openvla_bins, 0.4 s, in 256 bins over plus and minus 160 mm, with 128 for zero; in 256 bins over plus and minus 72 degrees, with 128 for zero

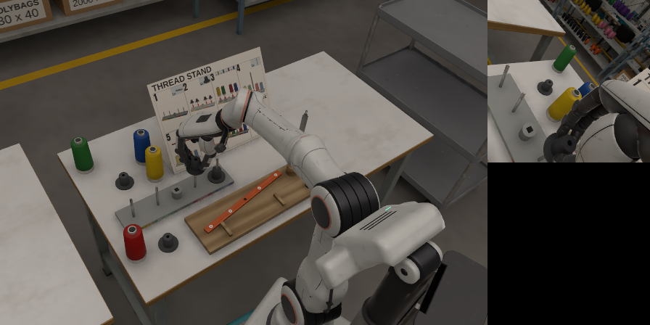R -142 -4 1328, -9 66 74, -90 -38 23, 22, tips 21 42 177, 34 85 178, 9 84 179, -14 61 80, -31 59 72. Base. Camera 1890, 8 -67 -74

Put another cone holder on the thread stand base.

126 145 147 128 128 128 12 128 128 128 128 128 128 128 128 128 128 128 128 128 128 128 128 128 128
